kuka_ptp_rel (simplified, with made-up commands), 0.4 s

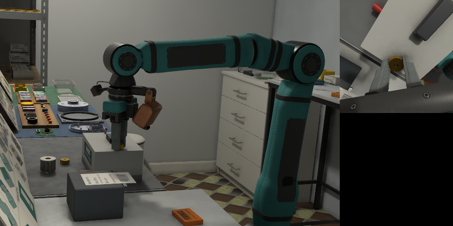R joints -11 -11 106 0 85 -136, 539 91 104, 0 0 -100, -55 -83 0, 24. Base. Camera 708 1407 465, -22 -95 -20, -98 21 6

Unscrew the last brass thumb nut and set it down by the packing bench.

PTP_REL {A1 0.04, A2 -0.02, A3 0.01, A4 0.02, A5 0.10, A6 -18.51}
GRIP(18.3)
